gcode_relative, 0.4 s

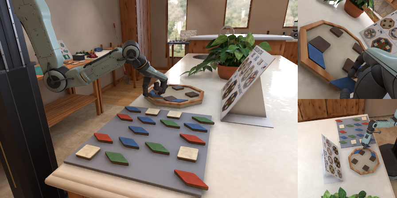R 534 161 965, -1 -1 -100, 79 61 -1, 19, tips 23 30 129, 23 81 131, 8 54 75, -13 51 67. Base. Camera 692 -722 1297, -20 91 -36, 98 20 -3

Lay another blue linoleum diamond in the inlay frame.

G91 G1 X14.0 Y31.9 Z-6.5 A-0.2 B0.0 C-0.5 S3.9
